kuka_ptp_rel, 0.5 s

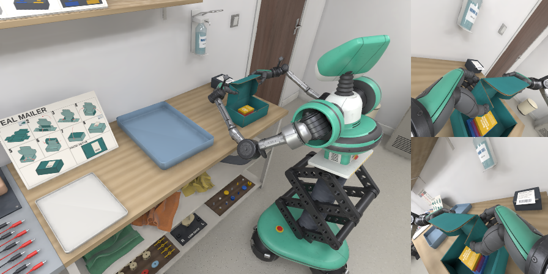R joints 54 30 -19 85 92 -63 24, 630 -93 965, -18 90 -40, 97 22 6, 49, tips 15 13 124, 21 77 126, 4 77 125, -13 75 121, -27 77 109. L joints 53 30 -17 85 92 -64 25, 629 102 969, -18 -90 -39, -97 21 -6, 48, tips 15 -14 124, 21 -77 125, 4 -77 125, -13 -78 122, -27 -80 110. Torso joints 166. Base. Camera -244 1136 1643, 57 -55 -61, -66 -75 5

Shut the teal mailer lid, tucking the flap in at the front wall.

R: PTP_REL {A1 -13.74, A2 -0.41, A3 6.73, A4 10.53, A5 3.67, A6 6.07, A7 -21.55}
R: GRIP(35.9)
R: SET_thumb({thumb_x -0.7, thumb_y -1.4, thumb_z 0.8})
R: SET_index({index_x 0.1, index_y -2.5, index_z -0.5})
R: SET_middle({middle_x 0.0, middle_y -3.6, middle_z -0.5})
R: SET_ring({ring_x 0.0, ring_y -4.9, ring_z 0.0})
R: SET_little({little_x 0.1, little_y -4.7, little_z 0.0})
L: PTP_REL {A1 -13.43, A2 -0.79, A3 6.60, A4 10.30, A5 3.67, A6 5.75, A7 -21.86}
L: GRIP(32.6)
L: SET_thumb({thumb_x -0.4, thumb_y 1.5, thumb_z 0.8})
L: SET_index({index_x 0.7, index_y 3.0, index_z 0.5})
L: SET_middle({middle_x 0.0, middle_y 4.0, middle_z 0.2})
L: SET_ring({ring_x 0.0, ring_y 5.5, ring_z 0.1})
L: SET_little({little_x 0.0, little_y 5.5, little_z 0.0})
